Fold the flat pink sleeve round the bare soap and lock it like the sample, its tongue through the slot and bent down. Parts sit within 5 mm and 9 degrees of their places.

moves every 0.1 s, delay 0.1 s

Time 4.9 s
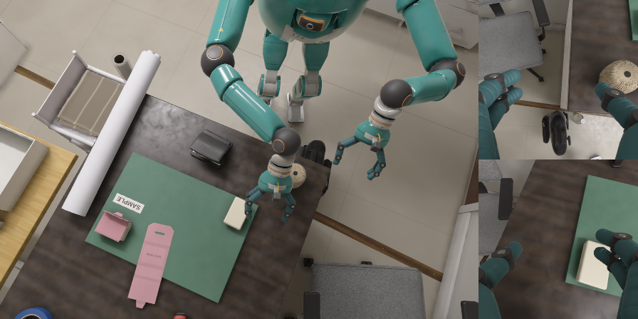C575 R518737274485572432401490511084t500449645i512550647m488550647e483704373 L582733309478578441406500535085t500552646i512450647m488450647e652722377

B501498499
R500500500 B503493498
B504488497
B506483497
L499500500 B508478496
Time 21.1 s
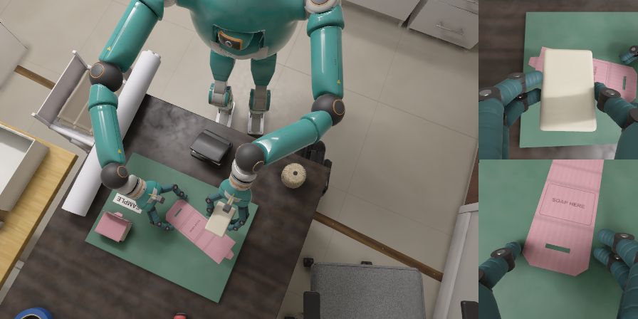C575 R448766279559575469462491408088t500447645i512552646m488552647e401721371 L488742270472578444411500545053t500546645i512475646m488476646e560720346

R501487500500501499500
R502483503501504498500 L500500500
R502478505503507496500 Li500510497m500509498
R503472508504511493500
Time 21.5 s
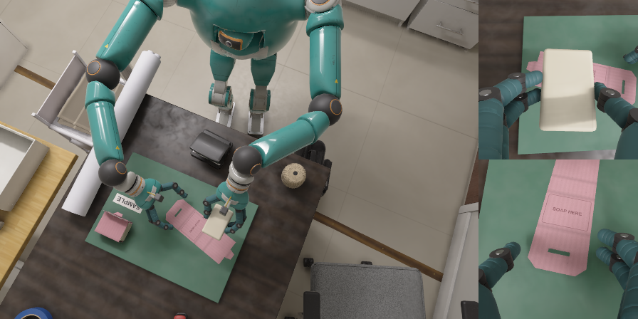C575 R449759280559574467457494410088t500447645i512552647m488553647e398718372 L488742269472578444411500545053t500546645i512475646m488476646e559720346

R505468510505515492500 L500499500
R504475509505516491500
R503484507505516491500
R502493505505516491500
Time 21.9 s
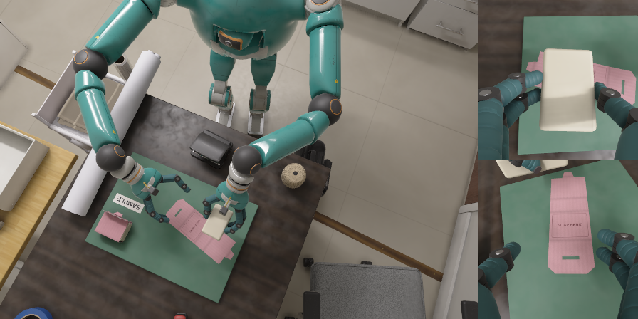C575 R450748283560568458438507422088t500447645i512552647m488553647e390715377 L488742269472578444411500545053t500546645i512476646m488476647e559719346

R501495503505516491500
R501496503505515491500e490495508
R502495503505515491500
R502495504505516491500
